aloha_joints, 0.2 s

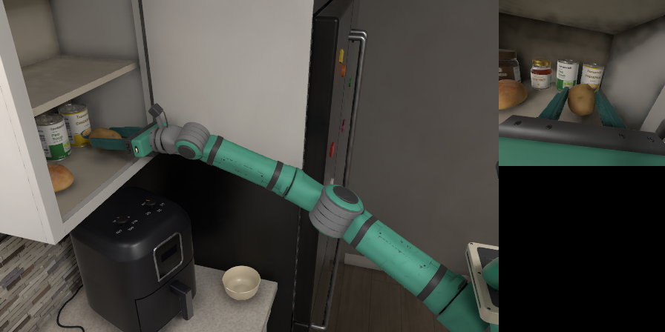R joints -59 106 -76 37 -115 31 22, 258 1007 563, 8 99 -12, 100 -8 1, 65. Camera -597 334 1019, 84 26 -47, 29 -96 0
[-1.026, 1.854, -1.322, 0.641, -2.008, 0.539, 0.381, 0.51]

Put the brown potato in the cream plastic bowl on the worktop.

[-0.901, 1.871, -1.345, 0.897, -2.138, 0.615, 0.628, 0.43]
